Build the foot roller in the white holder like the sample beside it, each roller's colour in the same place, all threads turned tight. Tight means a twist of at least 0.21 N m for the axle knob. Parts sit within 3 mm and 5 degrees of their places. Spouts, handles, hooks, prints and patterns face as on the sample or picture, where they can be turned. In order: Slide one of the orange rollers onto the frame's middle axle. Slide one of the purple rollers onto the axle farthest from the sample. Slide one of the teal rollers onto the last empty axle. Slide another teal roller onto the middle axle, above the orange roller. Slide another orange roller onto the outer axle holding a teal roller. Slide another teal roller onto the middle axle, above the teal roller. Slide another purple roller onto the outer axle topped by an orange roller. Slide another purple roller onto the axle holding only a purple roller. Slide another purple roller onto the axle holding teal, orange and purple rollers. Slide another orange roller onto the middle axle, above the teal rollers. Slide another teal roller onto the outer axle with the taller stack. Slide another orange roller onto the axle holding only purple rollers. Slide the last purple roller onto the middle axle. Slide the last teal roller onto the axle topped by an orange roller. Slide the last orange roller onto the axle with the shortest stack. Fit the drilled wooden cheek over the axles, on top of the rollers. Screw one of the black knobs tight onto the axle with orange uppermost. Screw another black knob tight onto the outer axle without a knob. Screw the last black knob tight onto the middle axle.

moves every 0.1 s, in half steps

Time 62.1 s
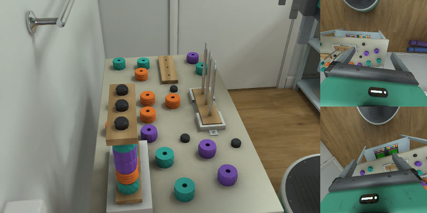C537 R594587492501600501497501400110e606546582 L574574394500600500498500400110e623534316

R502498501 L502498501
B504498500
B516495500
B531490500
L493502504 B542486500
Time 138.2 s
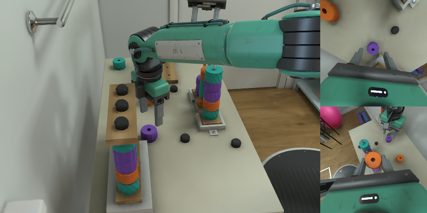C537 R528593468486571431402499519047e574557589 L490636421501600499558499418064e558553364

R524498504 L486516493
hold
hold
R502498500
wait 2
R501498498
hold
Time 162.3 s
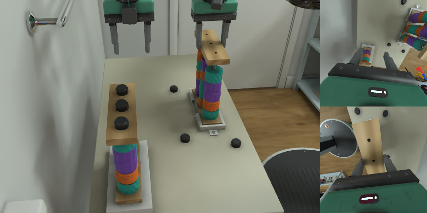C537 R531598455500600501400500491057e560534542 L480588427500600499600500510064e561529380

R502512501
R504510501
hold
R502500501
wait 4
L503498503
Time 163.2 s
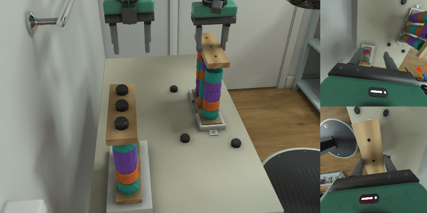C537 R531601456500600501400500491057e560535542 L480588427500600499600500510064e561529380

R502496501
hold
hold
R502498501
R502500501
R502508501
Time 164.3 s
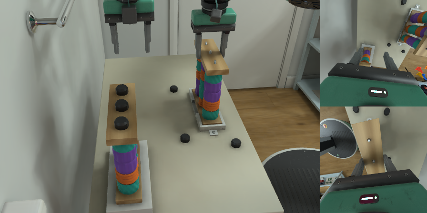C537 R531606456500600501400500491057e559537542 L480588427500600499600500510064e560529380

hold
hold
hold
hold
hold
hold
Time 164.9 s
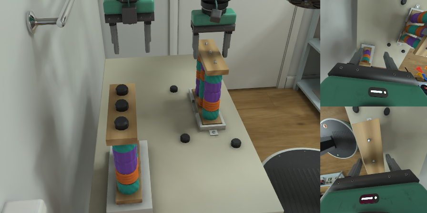C537 R531606456500600501400500491072e559537542 L480588427500600499600500510064e560529380

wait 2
R502486500
R503470495
R513454476499492502500
R523450451499484502500
R533460426500478500500
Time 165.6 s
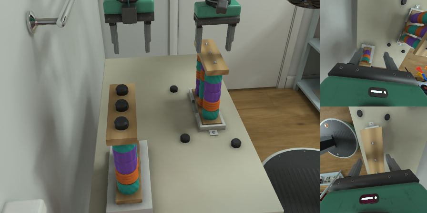C537 R533598451499600500401499486072e560534538 L480588428500600499600500510064e560529380

R538480410502478500500 L502498500
R537508408500478500500
R537532415500478500471
R532556428500476500500
R528574439498476500500e493540438
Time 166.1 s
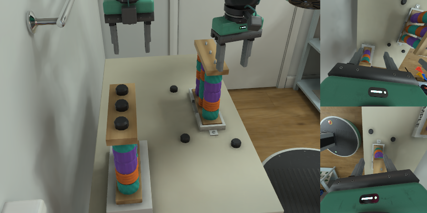C537 R542602428499600502406500466047e559537518 L480588427500600499600500510064e560529380

R521586452498478500500
R519592460498478500500
R517598469500476500500
R514598474500476500500
R511594479498478500500
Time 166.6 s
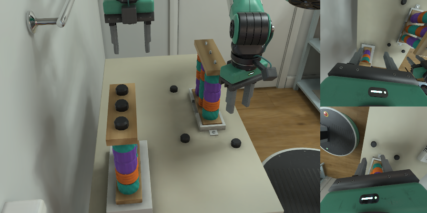C537 R546624419499600502414500449043e557551506 L480588427500600499600500510064e560529380

R510586481498480500500
R509566487498486500500
R506542492500490502500
R503518497
hold
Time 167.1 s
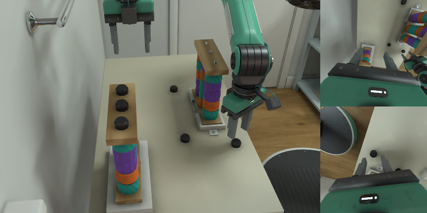C537 R547642415499600502422500437043e557560501 L480588427500600499600500510064e560529380

hold
hold
R500516502
R500534502
R500542502
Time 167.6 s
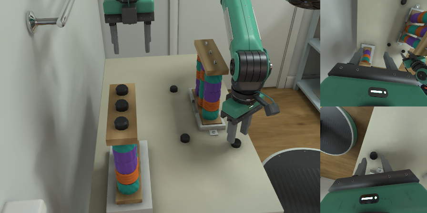C537 R547647415499600502422500437043e556562501 L480588427500600499600500510064e560529380

R500538502
R501526504
R501512504
R500502502498502500500
R502500501
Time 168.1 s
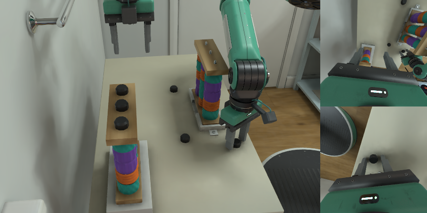C537 R547652415499600501422500438043e556566501 L480588427500600499600500510064e560529380

hold
R502498501500500500460
R502498501500500500460
R502498501500500500460
R502498501500500500490
R502498501500500500490
R502498501500500500490
hold
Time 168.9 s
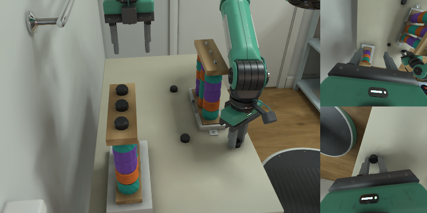C537 R547652415499600501422500438026e556566501 L480588427500600499600500510064e560529380

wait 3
R500484502 L508508500
R501466504500498500500 L516520498
R504440509500490500500 L527536493
R509422518500480500500 L535548491
R513406528500472500500 L541558490e507512463
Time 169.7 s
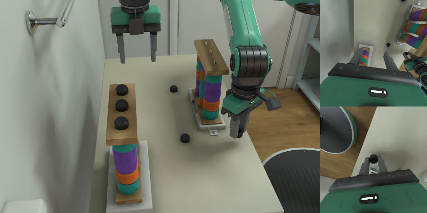C537 R548642416499600501426500432026e556560504 L484595426500600499600500510064e562530374

R513396536500468500500 L545564491e508512465
R516388539500466500500 L547566491e506514466
R514390542500466500500 L547568489500500500480e506518466
R513392544502466500500 L549570488e505520468
R510396551502466500500 L549570488e503524470
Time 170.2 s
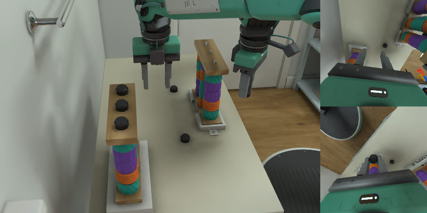C537 R551614426499600501449500414026e556545516 L496613423500600499600500509044e564533365

R504402565502466500500 L549570488e502522475
R494416578500466498500 L547570491e502526475
R479440592500466498500 L547570491e501540469
R467466601500466500500 L545566489e500548467
R450488599502466500500e505510587 L540560488e500540475
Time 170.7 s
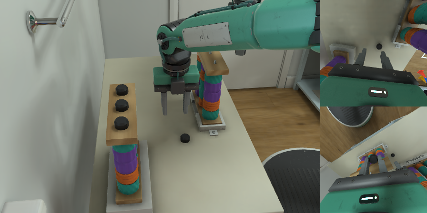C537 R548596446499600500478500402026e558538538 L508632420500600499600500509044e565541356

R434500592502466500500e506518577 L537554491e500528484
R423504581502468500500 L530542495e498518492
R422506567500470500500 L521528495e499514494
R435504547500476502500 L512514497e498508499
R458502529500484502500
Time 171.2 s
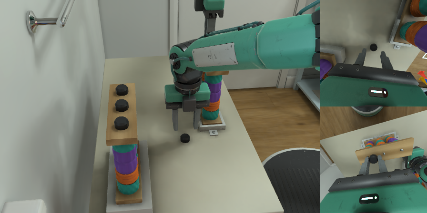C537 R530597465500600501506501400026e559543552 L514642418500600499600500510044e566545353

R482500511
R495498503 L502496501
hold
R502498501
R505500503
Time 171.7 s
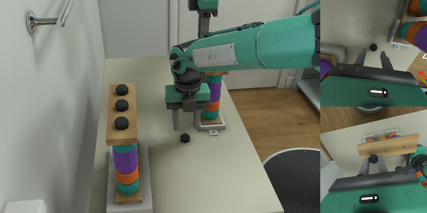C537 R527597467500600501509501400026e559543553 L514642418500600499600500510044e566545353

R511498512
R517498519
R517502519
R511506512
R505510505
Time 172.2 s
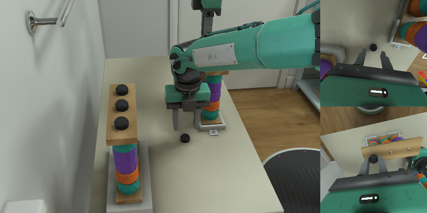C537 R530598470500600501508501400026e560544557 L514642418500600499600500509044e566545353

R502512501
R502512501
R502510501
hold
hold
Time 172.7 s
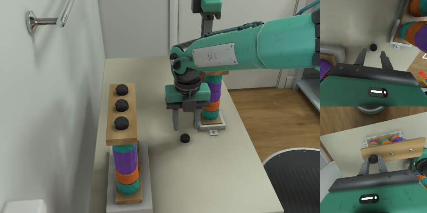C537 R530600470500600501508501400026e560545557 L514642418500600499600500510044e566545353

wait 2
R502498501
R502494501
R502498501
R504504501
R504506501
hold
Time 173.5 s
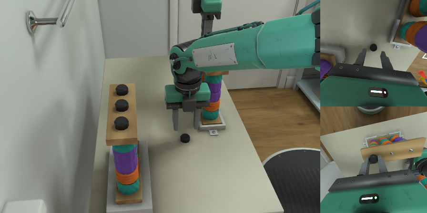C537 R530600470500600501508501400026e560545557 L514642418500600499600500510044e566545353

hold
R500490502
R498480500
R485478499
R475488498
R481496498
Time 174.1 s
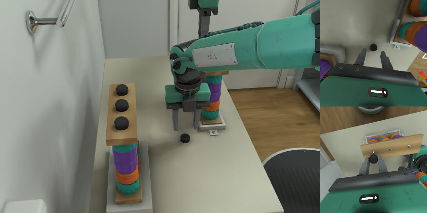C537 R527597470500600501508501400026e560544555 L514642418500600499600500510044e566545353

hold
R500498502
hold
R504498501
R515498502
R526498504
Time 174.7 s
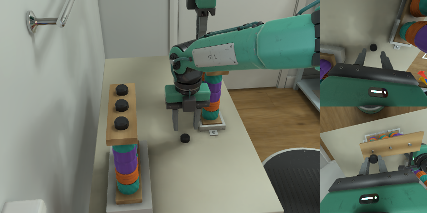C537 R526597470500600501508501400026e560544555 L514642418500600499600500510044e566545353

R526502504
R517506502
R509510502
R504512501
R502512501
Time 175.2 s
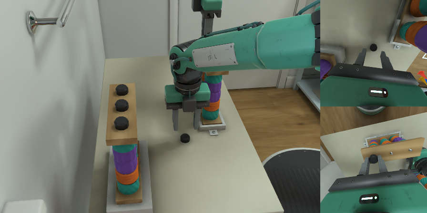C537 R530599470500600501508501400026e560545557 L514642418500600499600500510044e566545353

R502510501
hold
hold
hold
R502502501500516500500
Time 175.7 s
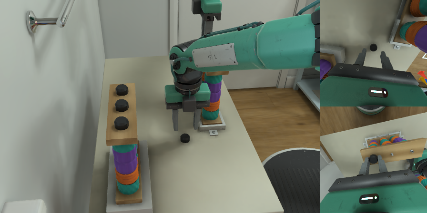C537 R530601470500600501508501400026e560546557 L514642418500600499600500510044e566545353

R502506501500536500500
R502504501500566500500e503488497
R502502501500592500500
R502502501500606500500
R502502501500608500500
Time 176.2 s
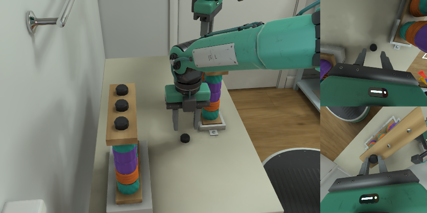C537 R530601470500600501457501410026e561542557 L514642418500600499600500509044e566545353

R502502501500608500500e504478493
R502502500500608500500
R502502500500610500500
R502504500500610500500
R500504500500608500500e506476490
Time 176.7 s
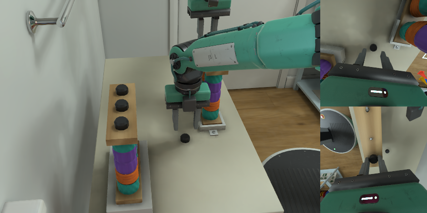C537 R530601470500600501400500494026e562537556 L514642418500600499600500509044e566545353

R500504500500608500500
R502504500500608500500
R502504500500610500500
R502504500500608500500e509474485
R500504500500608500500
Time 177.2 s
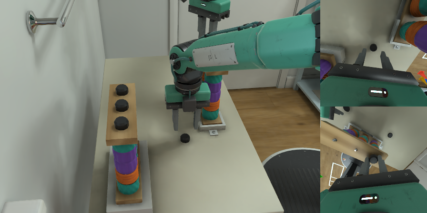C537 R530601470500600501438499579026e565529553 L514642418500600499600500510044e566545353

R502504500500610500500
R500504500500610500500
R500506500500608500500
R500506500500610500500e511468479
R502506500500610502500
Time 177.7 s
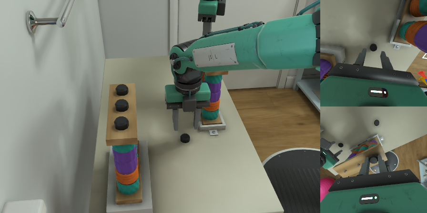C537 R530601470500600501530499595026e568521550 L514642418500600499600500510044e566545353

R502506500500610502500
R500506500500608500500
R500506502500608500500
R502508501500608500500
R502508501502602500500
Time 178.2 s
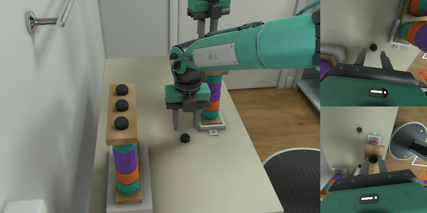C537 R530601470500600500596500529026e573512544 L514642418500600499600500510044e566545353

R502508501502566500500
R502508501500528500500
hold
hold
R502506501500456500510
